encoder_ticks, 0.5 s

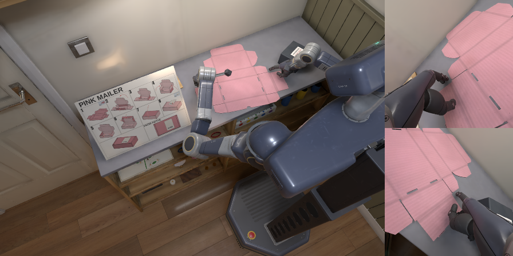R joints 62 50 -84 99 42 -81 24, 468 -233 853, -26 -4 -96, 96 12 -27, 0, tips 28 83 88, 27 144 97, 6 40 64, -9 38 58, -17 28 69. L joints 33 51 -65 77 37 -73 18, 587 156 865, -14 2 -99, -97 22 14, 57, tips 15 -34 124, 21 -106 124, 4 -106 125, -9 -37 58, -21 -38 54. Torso joints 591. Base. Camera -131 515 1961, 44 -17 -88, -42 -91 -4
2748,2615,1096,3176,2523,1128,2320,0,28,83,88,27,144,97,6,40,64,-9,38,58,-17,28,69,2428,2632,1312,2926,2473,1220,2254,57,15,-34,124,21,-106,124,4,-106,125,-9,-37,58,-21,-38,54,591,0,0,2048

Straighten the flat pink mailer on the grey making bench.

2774,2599,1055,3209,2506,1141,2308,0,28,84,88,28,139,101,6,40,64,-9,38,58,-18,32,62,2513,2574,1269,3034,2423,1186,2297,55,15,-34,124,21,-106,124,3,-101,127,-10,-37,58,-20,-38,55,590,0,0,2048
